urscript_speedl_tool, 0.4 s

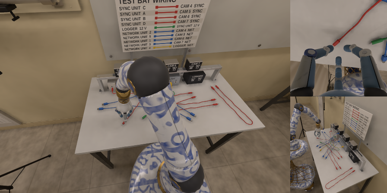R -126 656 384, -7 99 -12, 94 3 -33, 32, tips 0 -24 147, 21 12 147, -21 12 147. Base. Head -8 50. Camera 1524, 0 77 64, 100 0 0

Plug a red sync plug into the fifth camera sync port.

speedl(in_tool([0.002, -0.001, 0.017, 0.00, 0.00, 0.00]), a=5)
rq_move(198)
set_thumb([0.000, 0.000, 0.000])
set_index([0.000, 0.000, 0.000])
set_middle([0.000, 0.000, 0.000])
set_base([0.000, 0.000, 0.000])
set_head([0.00, 0.00])
